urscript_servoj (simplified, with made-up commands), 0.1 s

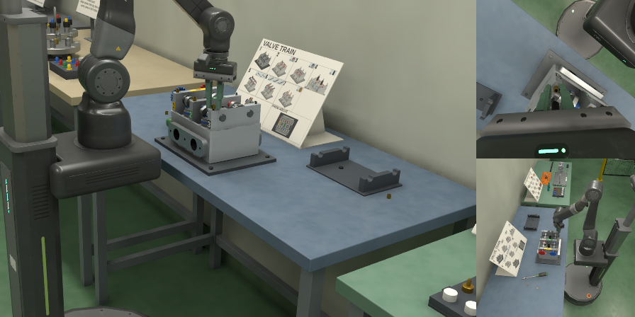R joints 12 15 118 1 47 129, 334 -122 188, 0 1 -100, -62 78 0, 17. Torso joints 545. Base. Camera -646 -1530 695, 57 74 -36, 81 -59 5
servoj([0.2070, 0.2601, 2.0580, 0.0133, 0.8203, 2.2506])
rq_move(215)
set_torso([0.545])
set_base([0.000, 0.000, 0.0000])

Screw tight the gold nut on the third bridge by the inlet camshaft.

servoj([0.2085, 0.2613, 2.0575, 0.0139, 0.8230, 1.9477])
set_base([0.000, 0.000, -0.0002])
